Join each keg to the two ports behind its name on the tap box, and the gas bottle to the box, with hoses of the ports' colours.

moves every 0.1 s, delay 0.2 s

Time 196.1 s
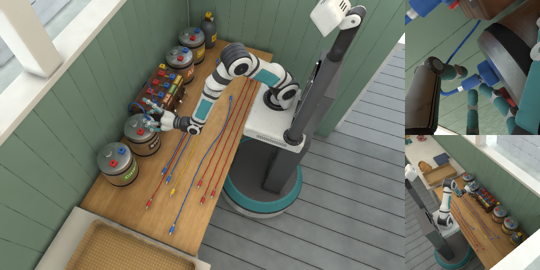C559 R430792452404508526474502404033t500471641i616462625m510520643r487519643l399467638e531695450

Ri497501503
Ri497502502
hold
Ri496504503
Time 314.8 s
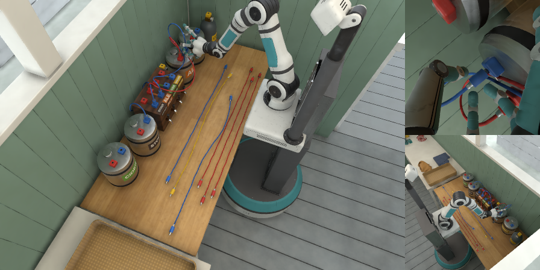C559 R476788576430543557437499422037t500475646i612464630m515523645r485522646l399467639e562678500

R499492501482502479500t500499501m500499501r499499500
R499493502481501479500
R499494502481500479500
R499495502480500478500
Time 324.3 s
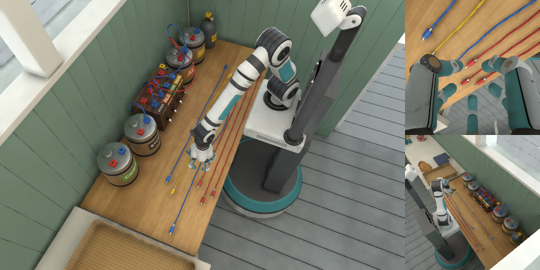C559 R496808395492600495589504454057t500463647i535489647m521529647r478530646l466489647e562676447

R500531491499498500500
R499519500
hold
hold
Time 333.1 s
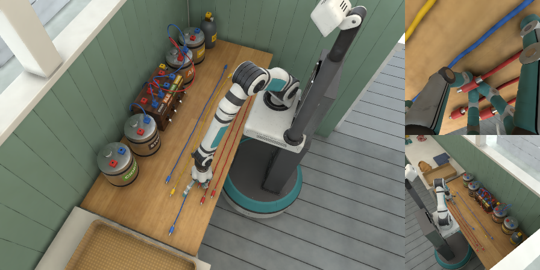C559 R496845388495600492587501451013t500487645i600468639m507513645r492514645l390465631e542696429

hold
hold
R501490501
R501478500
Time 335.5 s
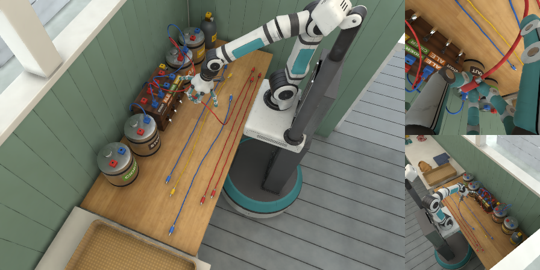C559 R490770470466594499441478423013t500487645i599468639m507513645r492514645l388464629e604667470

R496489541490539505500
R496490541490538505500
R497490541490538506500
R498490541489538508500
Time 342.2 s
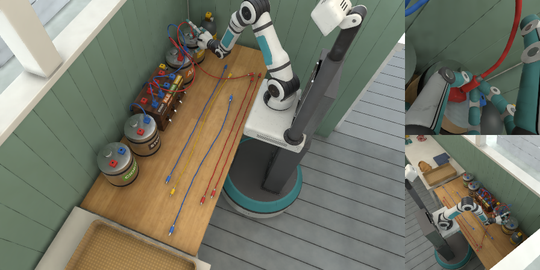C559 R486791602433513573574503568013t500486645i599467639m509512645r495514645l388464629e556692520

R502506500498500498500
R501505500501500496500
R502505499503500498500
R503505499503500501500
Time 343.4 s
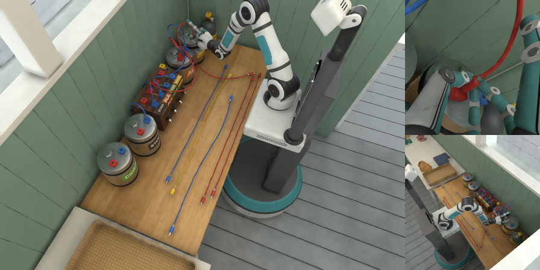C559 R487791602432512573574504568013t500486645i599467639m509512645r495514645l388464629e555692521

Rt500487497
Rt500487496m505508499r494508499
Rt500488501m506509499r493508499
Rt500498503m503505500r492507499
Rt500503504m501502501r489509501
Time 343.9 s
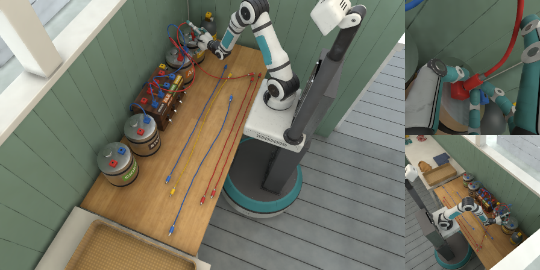C559 R487793602433513573574504568031t500475642i599467639m514519644r491520644l388464629e555693521

Rr490507504
Rr494501504
Rt500501501m499499501r502496503
Rr506492502
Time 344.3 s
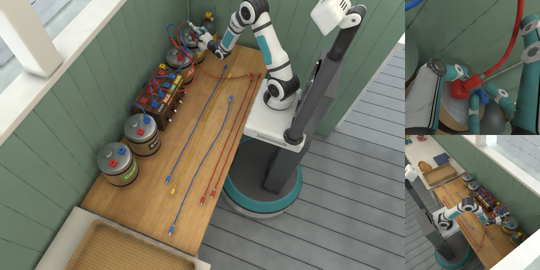C559 R487793602433513573574504568043t500474645i599467639m517523645r481529644l388464629e555693521

Rr508491500
Rt500499500r506493498
R501496501r507491495
R502493502499500499500r505491494
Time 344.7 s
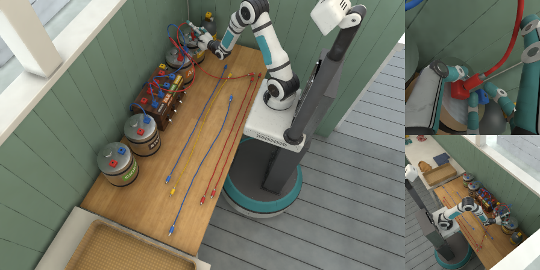C559 R487793602433513573574504568038t500475646i599467639m516522646r485524648l388464629e555693521

R502492502495501495500r503492494
R501494501490502491500r497501501
R500495500485504487500m500499501r495505504
R500496500482505484500r495506505
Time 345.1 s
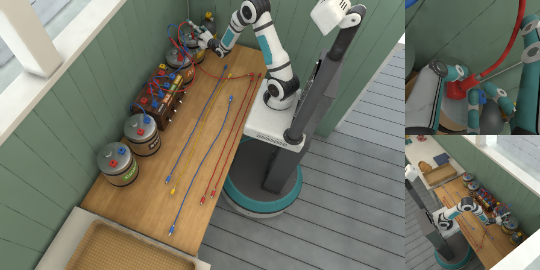C559 R487791603434517573574503567032t500474646i599467639m516522646r490516642l388464629e557690519

R499495500479504482500t500499501
R499496500477503481500r498502501
R499496501477501481500
R499497501477500481500
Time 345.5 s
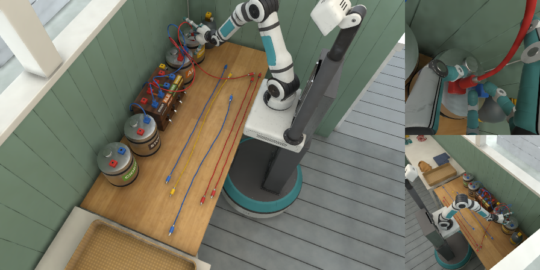C559 R487791603445548568579503562036t500474646i599468639m516521647r486521646l388464629e562682510

R500498502477500481500
R500498502477500481500
R500498502477500481500
R500499502477500482500
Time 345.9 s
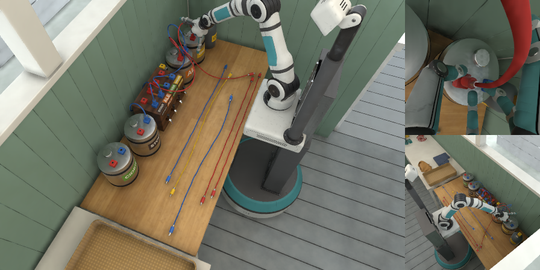C559 R487790603463580547580502560037t500473647i599468639m516521647r484522646l388464629e562681509

R500500502479500483500
R500500501482500486500
R500499500490500492500
R501498499496500497500
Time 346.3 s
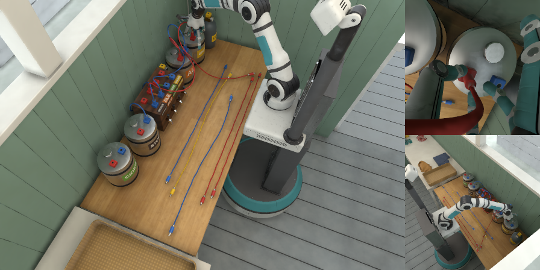C559 R487791604486598517580501560037t500473647i599468639m516521647r484522646l388464629e554692519

hold
hold
hold
hold
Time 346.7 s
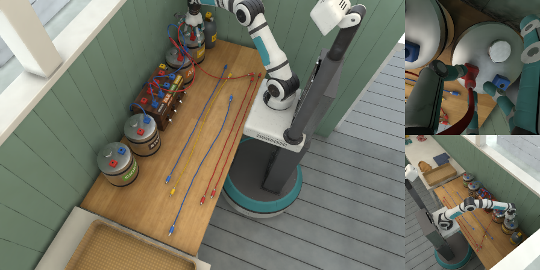C559 R487790604494600507580501560037t500473647i599468639m516521647r484522646l388464629e551697523

R501500499
R501500499
hold
hold
Rt500504500i513496490m498498500r502497500l499500500
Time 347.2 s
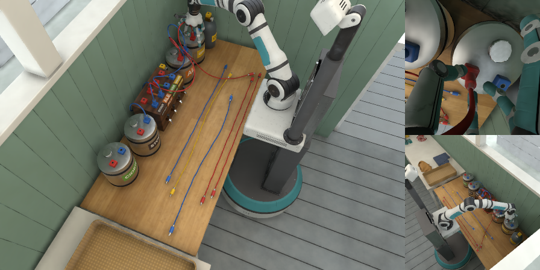C559 R487791604494600507580501560037t500473647i599468639m516521647r484522646l388464629e551697523

Rt500506500m497496500r503496500
Rm497496500
Rt500506500m497496500r503496500
Rt500506500m497496500r503496500
Rt500501499m497496500r503496500
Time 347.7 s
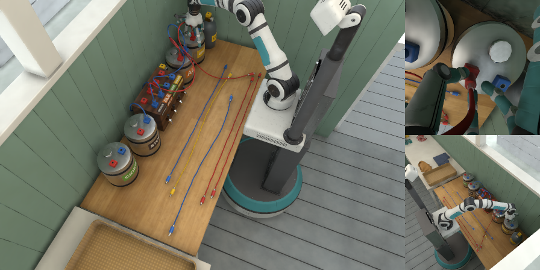C559 R487791604494600507580501560027t500479647i612464630m513517647r487518647l387464629e551697523

Rt500499499m497496500r503496500
Ri501500500m496496500r503496500
Rm496496500r503496500
Rm496495500r503495500
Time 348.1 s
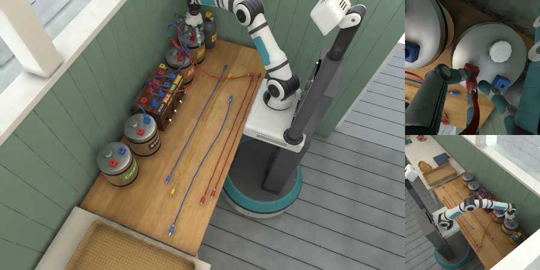C559 R487791604494600507580501560019t500480646i613463629m510513647r490513647l387464629e551697523

Rm497495499r503495499
Rm496495499r504495499
Rt500507497m496494496r504495496l501500501
Rt500522487i497501503m488485487r512485487l505501504
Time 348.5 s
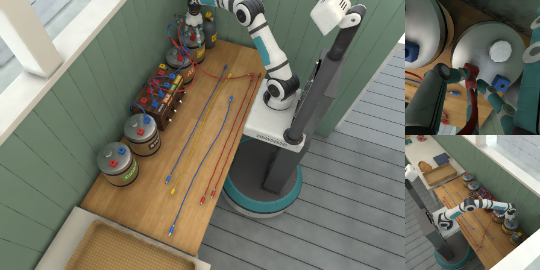C559 R487791604494600508580500560014t500479647i613463629m507509647r492510647l387464629e551697523

Rt500533476i494502505m482476476r518477477l506502505
Rt500535472i493502506m480474473r519475474l506502505
Ri494502505l506502505
Ri494502505l506502505
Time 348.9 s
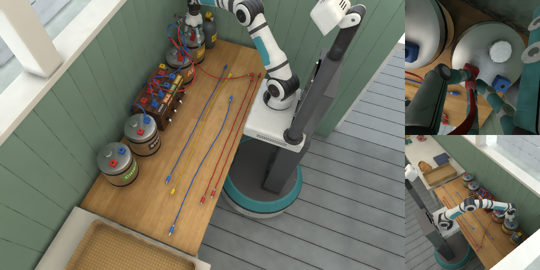C559 R487791604494600507580500560009t500482646i609465633m506507646r494508646l392465633e551697523

Ri494502505l506502504
Rt500533474i494502504l506502504
Rl506502504
Rl507502504
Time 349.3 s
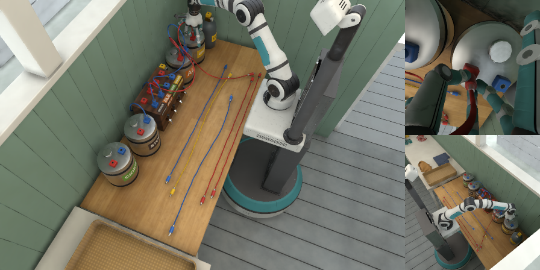C559 R487791604494600508580500560009t500482645i602467638m506508646r494508646l399467638e551697523

Ri496501503l507502504
Ri494502503r519475475l507502504
Ri495501503l506502503
Ri499500500
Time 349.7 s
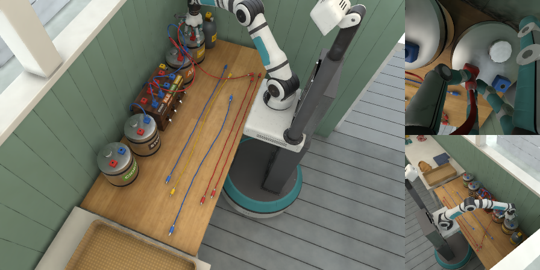C559 R487791604494600508580500560009t500482645i597469642m506508646r494508646l407470643e551697523

Ri498501501
R501497499
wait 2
Ri493502502l505502501
Ri491503503l514505504
Ri478507508l522507507
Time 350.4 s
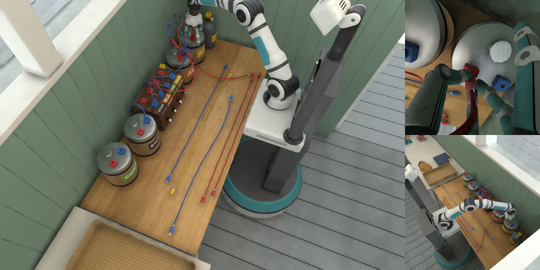C559 R487791604494600507580500560009t500482645i592470644m506508646r494508646l411471645e551697523

Ri477507506l523507505
Ri477507505l523507504
Ri479507503l521507501
Ri483506501l517506500
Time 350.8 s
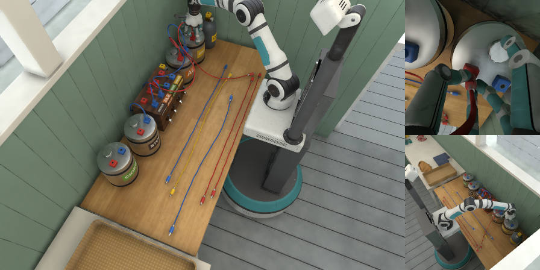C559 R487791604494600508580500560009t500482645i570477651m506508646r494508646l434478651e551697523

Ri486505499l513504498
Ri491503498l509503498
hold
hold
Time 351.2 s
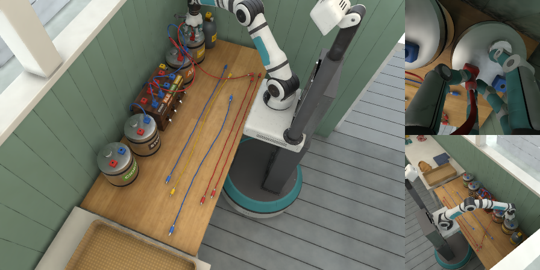C559 R487791604494600508580500560009t500482645i550484652m506508646r494508646l454485651e551697523

R501487499
R501476498
R500459498
R498449495
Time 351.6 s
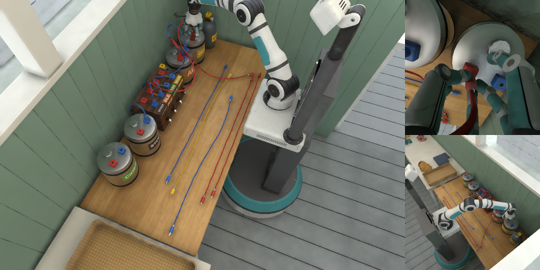C559 R487788604494600508580500560009t500482645i547485651m506508646r494508646l457486650e551696523

R488443482501497501500
R478446466502493501500
R470460450501489501500
R465476440500487500500
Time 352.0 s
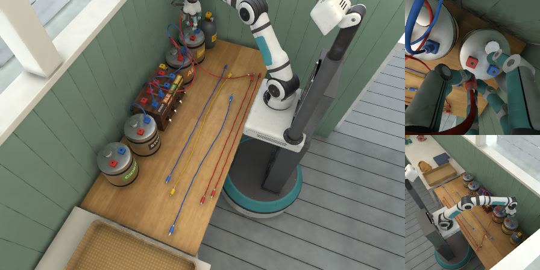C559 R482764597492599509577500564009t500482645i547485651m506508646r494508646l457486650e554689515

R463489436500486500500
R462496435499486499500
R463501435499486499500
R463504435499485500500
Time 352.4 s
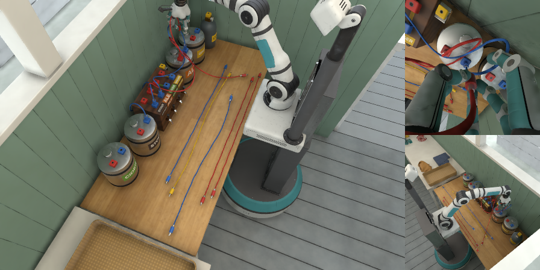C559 R466758570491599508563500578009t500482645i547485651m506508646r494508646l457486650e551684503

R463506435499486500500
R463511440498488499500
R469526455498491499500
R478541473497495499500
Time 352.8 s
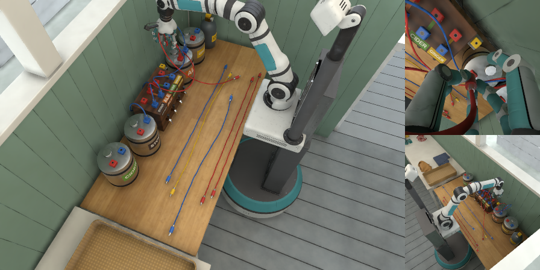C559 R451760546491599506548499588009t500482645i547485651m506508646r494508646l457486650e547684496

R490546488
R498543498498500501500
R502534501
R502524501
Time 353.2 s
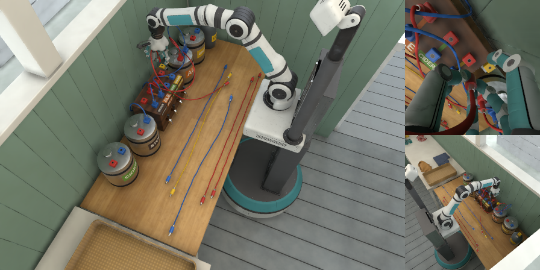C559 R443779536492600502542501591009t500482645i547485651m506508646r494508646l457486650e538690495

R502512501
hold
hold
R501498500
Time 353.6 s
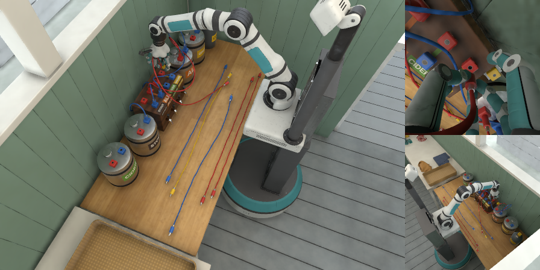C559 R443786536492600502542502591009t500482645i547485651m506508646r494508646l457486650e537691496

R501499500
hold
R501500501
R502500502
hold
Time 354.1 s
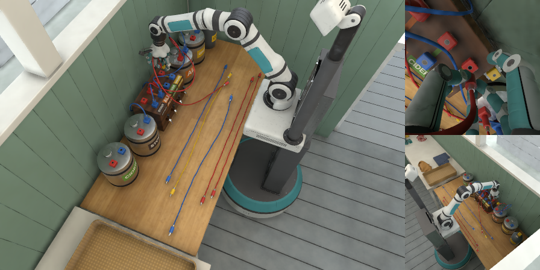C559 R443786536492600502542502591009t500482645i547485651m506508646r494508646l457486650e537691496

hold
R501499500
hold
R501503500
R500510499500500501500
